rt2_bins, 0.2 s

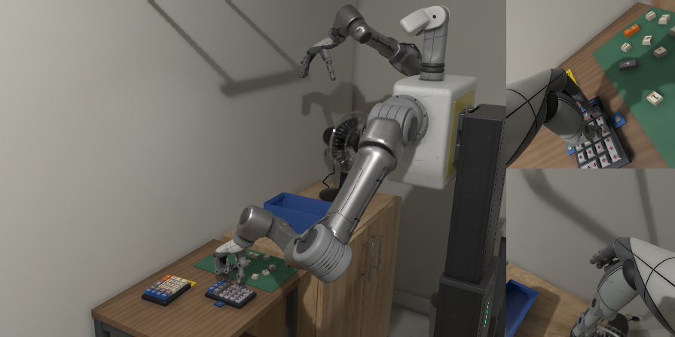R 535 -256 1382, 0 0 -100, 100 -6 0, 104, tips 9 -10 133, 25 112 135, 7 113 135, -11 113 131. L 481 353 846, -10 0 -99, -99 -2 10, 11, tips 15 -31 134, 16 -70 135, 7 -47 80, -11 -43 71. Base. Camera -365 1536 1647, 52 -80 -30, -83 -55 1

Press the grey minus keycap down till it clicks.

0 128 128 128 128 128 128 0 128 128 128 128 128 128 128 128 128 128 128 128 130 123 136 128 128 122 227 128 128 128 128 128 128 128 128 128 128 128 128 128 128 128
